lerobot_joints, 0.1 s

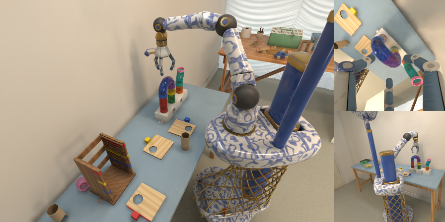R joints -91 -43 -115 79 -37 83 86, 377 -392 331, -1 2 -100, -36 -93 -2, 73, tips 0 -44 148, 39 22 146, -38 22 146. Torso joints 583. Base. Camera 478 652 903, -7 -76 -65, -99 14 -5
{"j1.pos": -90.6, "j2.pos": -42.6, "j3.pos": -115.0, "j4.pos": 79.4, "j5.pos": -37.4, "j6.pos": 82.6, "j7.pos": 85.8, "grip.pos": 51, "thumb_x.pos": 0.0, "thumb_y.pos": -44.4, "thumb_z.pos": 147.5, "index_x.pos": 38.6, "index_y.pos": 22.1, "index_z.pos": 146.4, "middle_x.pos": -38.5, "middle_y.pos": 22.1, "middle_z.pos": 146.5, "t1.pos": 583.4, "forward.pos": 0.0, "left.pos": 0.0, "turn_left.pos": 0.0}

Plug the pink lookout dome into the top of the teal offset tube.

{"j1.pos": -97.9, "j2.pos": -43.0, "j3.pos": -114.7, "j4.pos": 78.2, "j5.pos": -39.9, "j6.pos": 85.2, "j7.pos": 84.6, "grip.pos": 51, "thumb_x.pos": 0.0, "thumb_y.pos": -44.7, "thumb_z.pos": 147.3, "index_x.pos": 38.4, "index_y.pos": 21.8, "index_z.pos": 146.4, "middle_x.pos": -38.3, "middle_y.pos": 21.9, "middle_z.pos": 146.5, "t1.pos": 583.6, "forward.pos": 0.0, "left.pos": -0.1, "turn_left.pos": 0.0}
